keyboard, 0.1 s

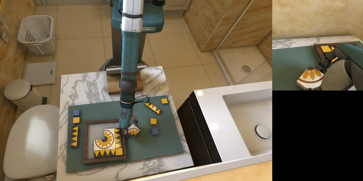R 53 779 220, 40 89 -21, -54 5 -84, 29, tips 15 15 124, 15 75 125, 7 44 63. Base. Camera 822, 8 87 49, 100 -9 0

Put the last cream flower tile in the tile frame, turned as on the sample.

> f4 x15
